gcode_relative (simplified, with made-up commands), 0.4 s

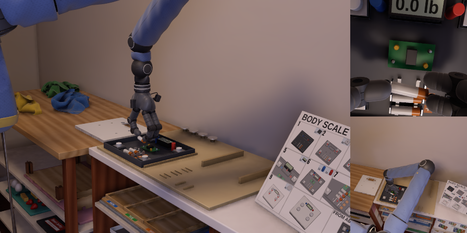R 660 -41 69, 1 -2 -100, 4 -100 2, 38, tips 0 -31 159, 15 26 159, -15 32 161. Base. Camera -240 -1405 588, 59 77 -26, 80 -61 2

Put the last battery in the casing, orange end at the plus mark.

G91 G1 X-8.6 Y-2.9 Z-11.1 A-0.2 B0.0 C5.7 S23.4
